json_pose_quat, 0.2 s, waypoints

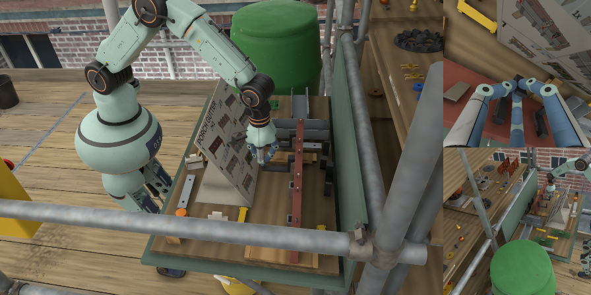R 529 -180 154, 3 1 -100, -1 100 1, 5, tips 0 -9 146, 9 6 147, -10 6 147. Base. Camera 619 -947 879, -21 73 -65, 98 18 -11
{"arm": {"position": [0.529, -0.180, 0.154], "rotation": [0.015, -0.004, 1.000, 0.007], "gripper": 0.005, "thumb": [0.000, -0.009, 0.146], "index": [0.009, 0.006, 0.147], "middle": [-0.010, 0.006, 0.147]}, "base": [0.000, 0.000, 0.000]}

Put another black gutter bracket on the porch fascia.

{"arm": {"gripper": 0.037, "thumb": [0.000, -0.027, 0.146], "index": [0.027, 0.015, 0.146], "middle": [-0.027, 0.016, 0.146]}}
